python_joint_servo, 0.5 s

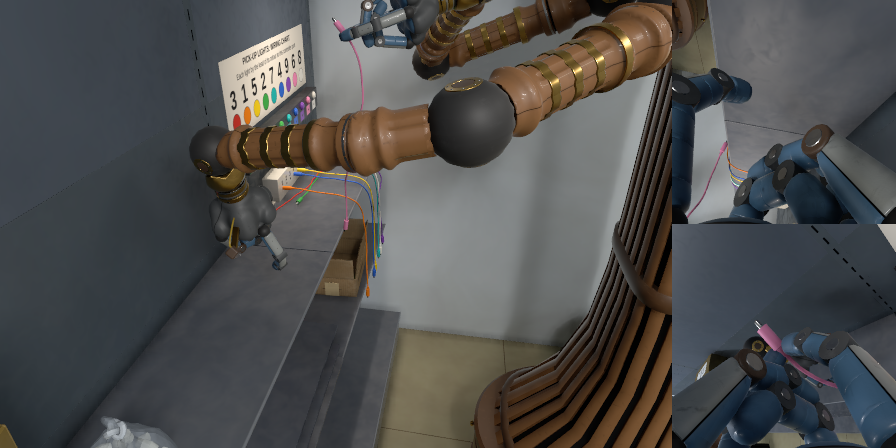R joints 9 66 -68 131 8 -100 -112, 633 184 1496, 87 40 -28, -31 1 -95, 0, tips 0 28 137, 11 0 178, 0 -24 93, -10 0 178. L joints 51 80 -97 66 106 -74 -111, 796 376 1104, 0 -40 -92, 53 78 -34, 0, tips 0 -29 136, 54 0 178, 0 22 87, -54 0 178. Torso joints 553. Base. Camera 399 1190 1641, 24 -84 -48, -97 -24 -5
right.servo_j([0.156, 1.153, -1.182, 2.288, 0.136, -1.738, -1.962])
right.gripper.move(0.000)
right.move_thumb(0.000, 0.028, 0.137)
right.move_index(0.011, 0.000, 0.178)
right.move_middle(0.000, -0.024, 0.093)
right.move_ring(-0.010, 0.000, 0.178)
left.servo_j([0.894, 1.393, -1.690, 1.154, 1.857, -1.289, -1.938])
left.gripper.move(0.000)
left.move_thumb(0.000, -0.029, 0.136)
left.move_index(0.054, 0.000, 0.178)
left.move_middle(0.000, 0.022, 0.087)
left.move_ring(-0.054, 0.000, 0.178)
torso.move(0.553)
base.move(0.000, 0.000, 0.000)

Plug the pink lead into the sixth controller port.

right.servo_j([0.314, 1.039, -1.232, 2.344, 0.221, -1.720, -2.019])
right.move_thumb(0.000, 0.034, 0.124)
right.move_index(-0.004, -0.001, 0.169)
right.move_middle(0.000, -0.023, 0.104)
right.move_ring(0.004, 0.000, 0.169)
left.move_thumb(0.000, -0.033, 0.128)
left.move_index(0.053, 0.000, 0.178)
left.move_middle(0.000, 0.022, 0.091)
